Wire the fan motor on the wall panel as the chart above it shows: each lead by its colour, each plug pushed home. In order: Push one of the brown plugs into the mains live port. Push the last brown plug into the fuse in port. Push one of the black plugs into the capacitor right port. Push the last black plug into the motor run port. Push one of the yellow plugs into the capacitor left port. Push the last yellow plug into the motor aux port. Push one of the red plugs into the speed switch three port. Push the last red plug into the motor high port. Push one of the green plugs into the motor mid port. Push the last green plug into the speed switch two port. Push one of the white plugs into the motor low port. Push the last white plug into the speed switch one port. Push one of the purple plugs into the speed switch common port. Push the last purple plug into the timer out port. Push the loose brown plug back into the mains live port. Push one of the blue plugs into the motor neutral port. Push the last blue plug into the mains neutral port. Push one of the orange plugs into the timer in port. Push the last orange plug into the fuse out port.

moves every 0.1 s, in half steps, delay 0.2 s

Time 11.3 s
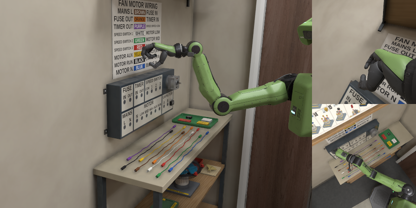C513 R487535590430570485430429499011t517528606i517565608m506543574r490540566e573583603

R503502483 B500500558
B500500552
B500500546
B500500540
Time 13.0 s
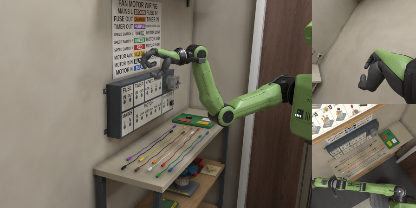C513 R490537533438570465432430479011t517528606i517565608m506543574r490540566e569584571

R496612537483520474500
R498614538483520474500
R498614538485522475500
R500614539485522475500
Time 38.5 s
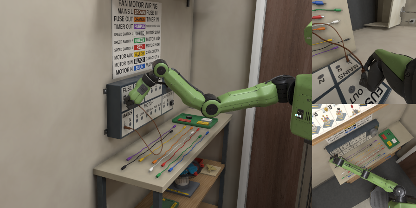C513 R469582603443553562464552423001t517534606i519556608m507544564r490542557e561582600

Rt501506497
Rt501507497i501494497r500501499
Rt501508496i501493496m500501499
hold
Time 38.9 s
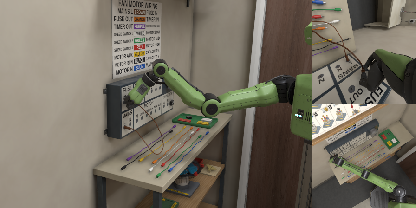C513 R469582603443553562464552423001t518534606i519556608m507544564r490542557e561582600

Rt501509496i501492496
Ri501491495
Rt501510495
Rt502516491i503486491m500500501
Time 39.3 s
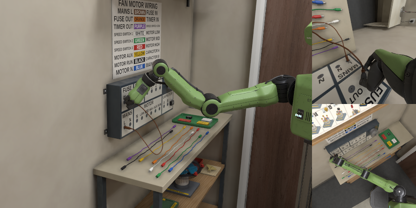C513 R469582603443553562464552423001t518534606i519556608m507545563r490543556e561582600

Rt502521487i504481487
hold
Rt503522486i505481486m500500499
R492498490i504481486
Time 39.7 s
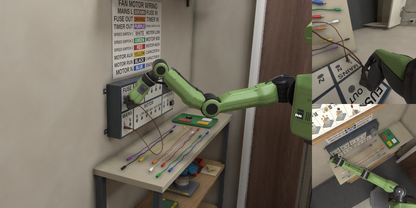C513 R469582603443553562464552423001t518534607i519556608m507545564r490543556e561582600

R487500490
R485498493
R483500494
hold
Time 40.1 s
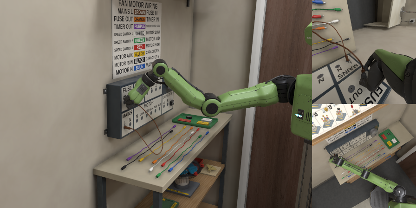C513 R468582603443553562464552423001t518534607i519556608m507545563r490543556e561581600

hold
R492500490
R495500490
hold
hold
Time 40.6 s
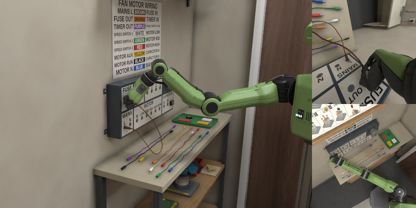C513 R468582603442553562464552423001t518534607i519556608m507545563r490543556e561580600

Rt502520488i504482488
Rt501509495i502491495
Rt500499500i500501500
Rt500498500i500502500
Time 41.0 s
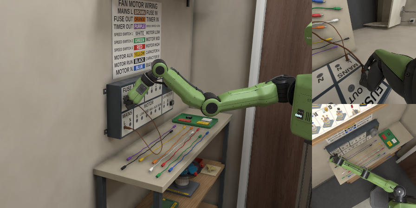C513 R468582603443553562464552423001t518534607i519556609m507545563r490543556e561581600

R494498487t500497500i499503500
Rt500496501i499504500
Rt500496500i499506499m500499504r500499503
Rt500499500m500499506r500498506
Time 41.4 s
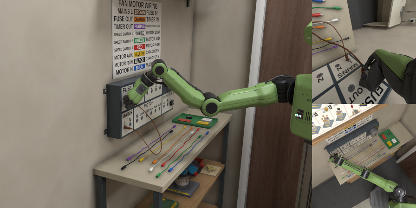C513 R467582603443553562464552423005t518532607i519558609m507545563r490543556e561581600

Rm500500506r500497507
R501500487t500502500m500500506r500498506
R504502486i500499500m500499506r500499505
R503502488503500499500t500505499i500495500
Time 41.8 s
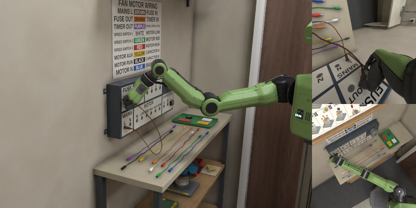C513 R468582603443553562464552423009t518530607i518563608m507544569r490540563e561580600

Rr500500501
Rt500504500i501495500
Rt500497500i501495500
Ri500495500
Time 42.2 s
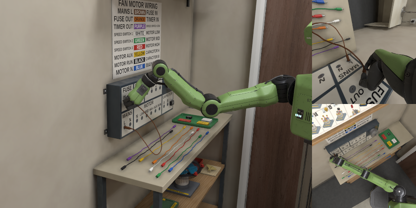C513 R469583603443553563465553423002t517534606i518559608m507543574r490540566e561582600

Rt501504497i501496497r500500499
Rt502514493i502491493m500500497r500500497
Rt502521489i503486489
R497496486t502519489i503484489m500500497r500500497
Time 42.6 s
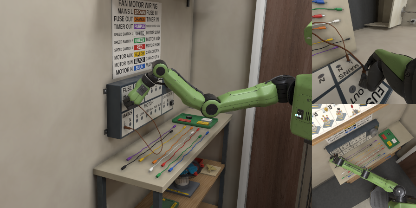C513 R469583603443553563465553423001t518533606i519556607m507543574r490540565e561582600

Rt502520489i503482488m500500497r500500497
R491496488t502520488m500500497
R486496492m500500497r500500497
R481498493i503481487m500500497r500501497
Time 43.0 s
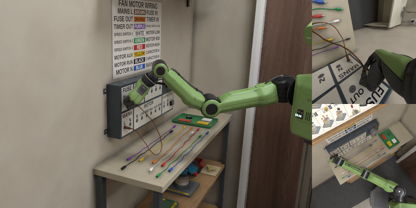C513 R469582603443553563465553423000t518535606i519556608m507543569r490540561e561582600

R476500497
R472500500m500500497r500501498
R470502503500502500500
R473502502
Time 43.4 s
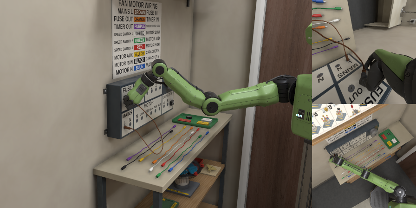C513 R468582603442553562465553423000t519535606i519557608m507543566r490541558e560580600

Rm500501498r500501499
R485504498
R491504495
R493502491
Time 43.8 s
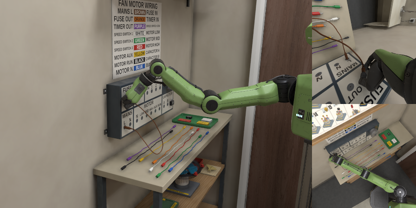C513 R466582604443553562465553423000t520535606i519556608m507544563r490542557e560578600

hold
hold
Rt500518489i503483488m500501500r500501499
Rt500508496i501492495
Rt500499500i501500500m500499500r500499500
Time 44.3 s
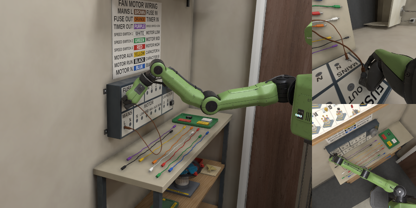C513 R466582604443553562464552423001t519535606i519556608m507544563r490542556e560579600

Rt500498500i500502500m500499500r500499501
Rt500496501i500503500
R495500490t500496500i499504500
Rt499495500i499506500m500500504r500499503
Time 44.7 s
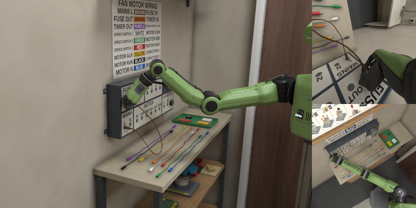C513 R466582604443553562464553423002t519534606i519557608m507544563r490542556e560579600

Rt499498500i499505500m500499506r500499505
Rm500500507r500498506
R509496482t499501500m500500506r500499506
R525496473m500500505
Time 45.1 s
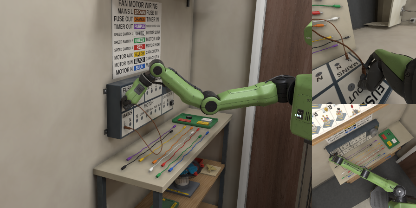C513 R466582604443553562464553423010t518528606i518563608m507544566r490541559e560579600

R524496475
R509496482r500500501
R498496487m500500501r500500501
hold
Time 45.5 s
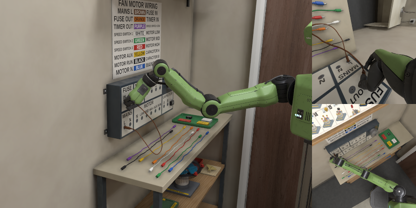C513 R470582602443553563464553423010t518529606i518564608m507543573r490540565e561583600

hold
hold
R498498487502500501500
Rt500504500i500496500
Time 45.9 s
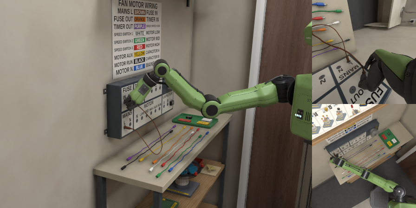C513 R470582602443553563464553423010t518529606i518564608m507543574r490540566e561583600

R496500488t500505500i500495500
Ri500495500
R497498486i501495500
Rt500501500i501495500
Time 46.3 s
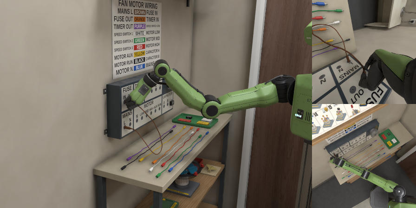C513 R470582603443553563464553423003t518534606i518560608m507543574r490540566e561583600

Rt500502500i501495500
Rt500503500i500497500
Rt501506497i501493496m500500499r500500499
Rt502513491i503487490m500500497r500500497
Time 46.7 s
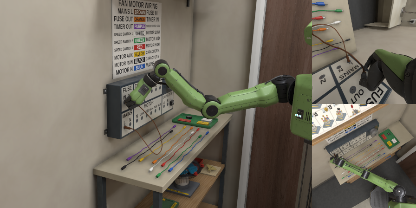C513 R470582602443553563464553423000t518534607i519556609m507543574r490540566e561583600

Rt503519487i505481485
Ri504482486m500500497r500500497
Rt502521487i504480486m500500497r500500497
Rm500500497
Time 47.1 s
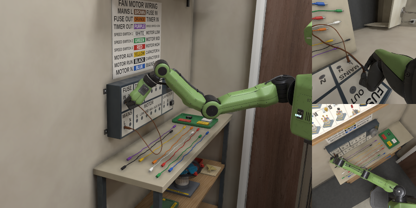C513 R470582602443553563464553423000t518534607i519556608m507543571r490540563e561584600

R490496489i504480486m500500497r500500497
R484498492
R478498494t502521486m500500497r500501497
R473500498
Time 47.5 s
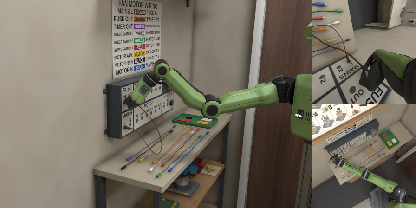C513 R470582602443553563464553423000t518534607i519555609m507543567r490540560e561583600

R471502501m500500497r500501498
R469502505
hold
Rm500501499r500501499
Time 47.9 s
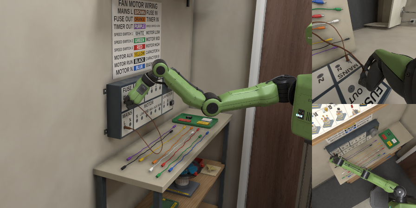C513 R468582603443553562465553423000t521534607i519555608m507543564r490541557e561581600

R485500498
R489500496
hold
hold
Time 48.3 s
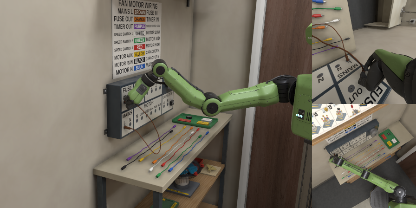C513 R468582603442553563465553423001t521534607i519555608m507544563r490542556e561581600

R488500493
hold
R491500492
R497500489
R503500488t499513493i502488493
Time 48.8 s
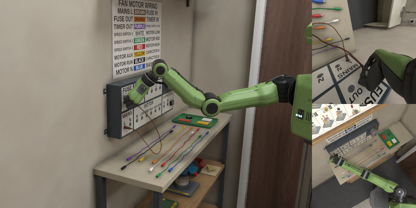C513 R468582603442553563465553423001t521534607i519555608m507544563r490542556e561581600

Rt500501499i500499499
Rt501498500i500501500
Rt501496500i499503499
Rt501495500i499504499
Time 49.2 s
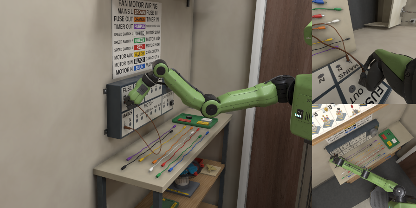C513 R469582603443553563464553423001t520534607i519556609m507544563r490542556e561582600

Rt500496500i499507500m500499502r500499502
Rt498499500m500499506r500499505
Rt498501500r500498507
R502492480500500500500t498499500i500503500m500500506
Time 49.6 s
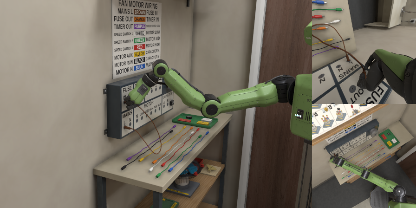C513 R469582603443553563464553423009t520529607i518562608m507543565r490541558e561582600

R515480467498500499500m499500506r500499505
R530474455498498499500t499498500r500500503
R542474446499496497500i499501500
R560484450498500496500
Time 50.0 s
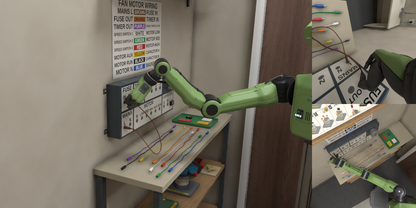C513 R473579599442554561465552422011t518529607i518565608m506543573r490540565e561583598

R587496468496508500500
R598512500495518504500
R586528543498528508500
R566542572501534510500
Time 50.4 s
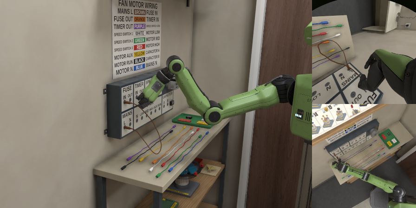C513 R487578595443555561464550421011t518528607i517566608m506543574r490540565e563589597

R551552586504538509500
R540556589504540509500
R530560590505540510500
R525564590505538510500
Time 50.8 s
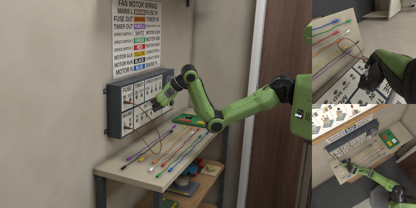C513 R502587613456551574442546433011t518528607i517566608m506543574r490540565e570604612

R524568589505538510500
R522570588505538510500
R522570588505536510500
R523572586504536512500
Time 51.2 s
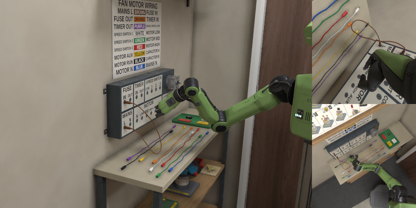C513 R509601636475546585422543454011t518528607i517566608m506543574r490540565e581611634

R525572587503534514500
R526572588502534515500
R529572587501534517500
R532570587500536519500
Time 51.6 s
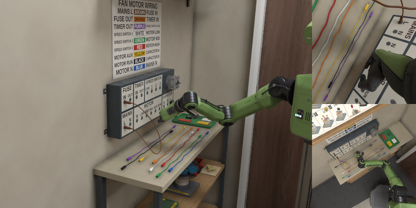C513 R515616657494541591409536478011t518528607i517566608m506543574r490540565e594610654

R535570589498538522500
R540568589496542526500
R544564590494546529500
R540556585492550533500
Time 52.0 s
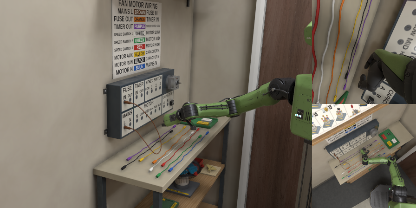C513 R524630678513542590402522504011t518528607i517566608m506543574r490540565e604602668

R531544577489554533500
R510534562486546527500
R481526543487524518500
R472516523491504511500
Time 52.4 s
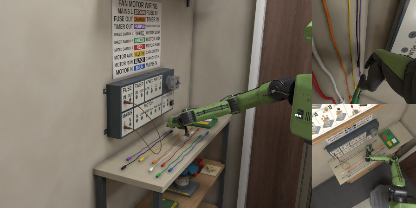C513 R532642697535555576409500542011t518528607i517566608m506543574r490540565e607600671

R484506507
hold
hold
R501500498500500500500
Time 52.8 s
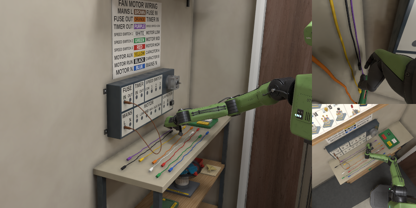C513 R528645701534560573410497544011t518528607i517566608m506543574r490540565e606601669

R501500498
R495502501497500501500
R482508510495496501500
R477520514493496500500
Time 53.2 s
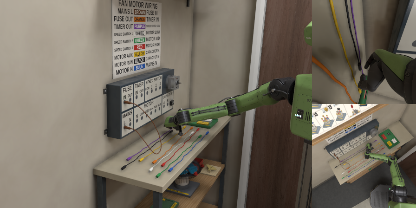C513 R528645701534560572410497544011t518528607i517566608m506543574r490540565e605602669

R485532510493496500500
R495530501495496501500
R501516498
Rt500505500i501495500
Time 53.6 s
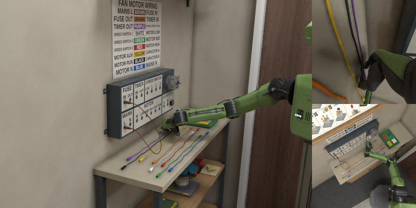C513 R524650703532564570409500542011t518528607i517566608m506543574r490540565e604604667

hold
hold
Rt500502500i500500499
hold
